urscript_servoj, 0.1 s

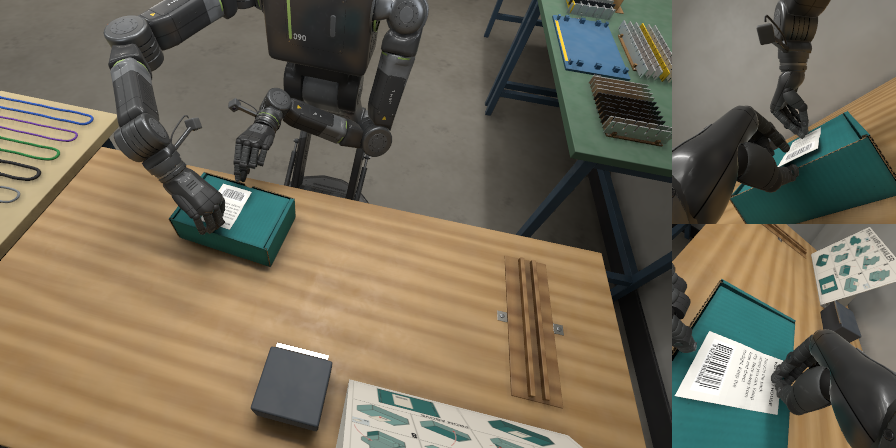R joints 83 27 -86 65 108 -58 -43, 582 -75 93, 0 1 -100, 29 96 2, 0, tips 13 41 121, 23 48 125, 4 49 125, -12 50 122, -28 53 109. L joints 20 -1 -62 108 -58 -75 65, 451 -71 101, 74 -2 -67, -67 -7 -74, 10, tips 15 -28 125, 15 -62 126, 7 -43 74, -10 -41 66, -21 -40 59. Torso joints 320. Base. Camera 974 277 762, -56 -11 -82, -26 96 5
servoj([1.4561, 0.4630, -1.4947, 1.1263, 1.8873, -1.0122, -0.7524]) # right
rq_move(255) # right
set_thumb([0.013, 0.041, 0.121]) # right
set_index([0.023, 0.048, 0.125]) # right
set_middle([0.004, 0.049, 0.125]) # right
set_ring([-0.012, 0.050, 0.122]) # right
set_little([-0.028, 0.053, 0.109]) # right
servoj([0.3555, -0.0150, -1.0860, 1.8848, -1.0144, -1.3135, 1.1267]) # left
rq_move(230) # left
set_thumb([0.015, -0.028, 0.125]) # left
set_index([0.015, -0.062, 0.126]) # left
set_middle([0.007, -0.043, 0.074]) # left
set_ring([-0.010, -0.041, 0.066]) # left
set_little([-0.021, -0.040, 0.059]) # left
set_torso([0.320])
set_base([0.000, 0.000, 0.0000])

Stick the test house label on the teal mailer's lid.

servoj([1.4540, 0.4678, -1.5023, 1.1355, 1.8782, -1.0094, -0.7357]) # right
set_thumb([0.014, 0.041, 0.121]) # right
set_index([0.023, 0.051, 0.126]) # right
set_middle([0.004, 0.051, 0.125]) # right
servoj([0.3848, -0.0023, -1.0580, 1.9224, -0.9283, -1.3071, 1.0374]) # left
rq_move(254) # left
set_thumb([0.016, -0.037, 0.124]) # left
set_index([0.016, -0.056, 0.126]) # left
set_base([0.000, 0.000, -0.0002])
